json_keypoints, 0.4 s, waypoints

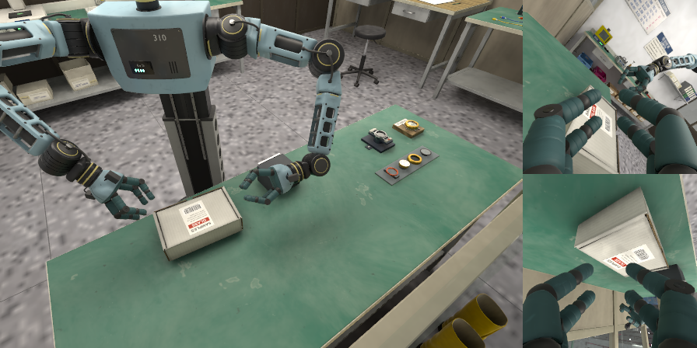R 457 -11 163, 7 67 -74, -100 10 0, 35, tips 19 -26 131, 19 26 131, -19 26 131, -19 -26 131. L 420 277 179, 43 -90 -7, -60 -33 73, 19, tips 19 17 131, 19 -17 131, -19 -17 131, -19 17 131. Base. Camera 931 320 752, -71 -1 -70, 0 100 -1
{"right": {"points": [449.1, -91.5, 251.8, 484.7, -14.0, 163.0, 429.6, -8.5, 163.0], "thumb": [18.6, -25.9, 130.9], "index": [18.6, 25.7, 131.0], "middle": [-18.6, 25.8, 131.1], "ring": [-18.6, -26.0, 131.0]}, "left": {"points": [369.2, 384.9, 186.6, 408.8, 270.2, 192.7, 431.7, 283.1, 164.5], "thumb": [18.9, 17.4, 130.8], "index": [18.6, -17.3, 130.9], "middle": [-18.6, -17.2, 131.3], "ring": [-18.6, 16.9, 131.2]}, "base": [0.0, 0.0, 0.000]}

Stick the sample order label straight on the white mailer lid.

{"right": {"points": [450.3, -103.0, 256.2, 485.2, -25.5, 167.0, 430.2, -20.2, 167.2], "thumb": [19.0, -26.1, 131.2], "index": [18.6, 25.8, 130.9], "middle": [-18.6, 25.9, 131.1], "ring": [-18.6, -26.1, 131.0]}, "left": {"points": [369.3, 385.2, 186.4, 408.9, 270.4, 192.4, 431.9, 283.4, 164.2], "thumb": [18.9, 18.2, 130.9], "index": [18.6, -18.1, 131.0], "middle": [-18.6, -17.1, 131.6], "ring": [-18.6, 16.9, 131.3]}, "base": [0.0, -0.2, 0.000]}
